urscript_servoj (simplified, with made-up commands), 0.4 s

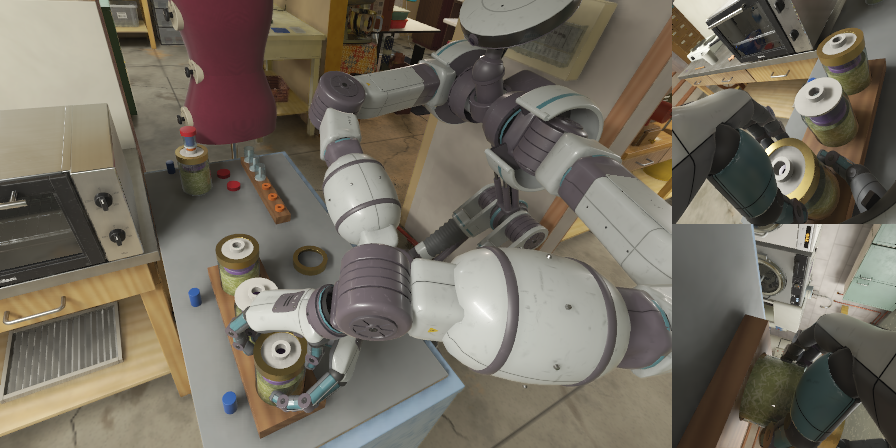R joints 122 -19 -111 78 -164 61 -152, 725 477 84, 91 -14 -39, 15 99 0, 79, tips 22 8 154, 34 108 155, 9 108 155. L joints 131 77 -100 98 101 -55 -15, 731 476 148, 0 0 -100, -85 53 0, 78, tips 21 -9 154, 33 -107 155, 9 -107 154. Torso joints 400. Camera 783 772 673, -27 -71 -64, -96 27 11
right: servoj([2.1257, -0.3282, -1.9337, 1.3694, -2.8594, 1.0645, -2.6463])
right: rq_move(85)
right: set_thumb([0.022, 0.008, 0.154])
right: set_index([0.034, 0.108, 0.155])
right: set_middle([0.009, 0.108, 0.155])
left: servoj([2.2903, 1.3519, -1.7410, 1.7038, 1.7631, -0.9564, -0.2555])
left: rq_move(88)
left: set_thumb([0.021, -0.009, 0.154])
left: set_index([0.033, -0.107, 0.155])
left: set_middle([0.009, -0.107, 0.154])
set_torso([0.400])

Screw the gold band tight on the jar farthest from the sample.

right: servoj([2.1255, -0.3267, -1.9339, 1.3709, -2.8623, 1.0632, -2.6440])
right: rq_move(116)
right: set_thumb([0.025, 0.038, 0.151])
right: set_index([0.033, 0.092, 0.155])
right: set_middle([0.008, 0.092, 0.152])
left: servoj([2.2257, 1.2293, -1.6851, 1.4483, 2.1725, -1.2473, -1.0791])
left: rq_move(119)
left: set_thumb([0.023, -0.043, 0.149])
left: set_index([0.032, -0.089, 0.154])
left: set_middle([0.009, -0.090, 0.151])
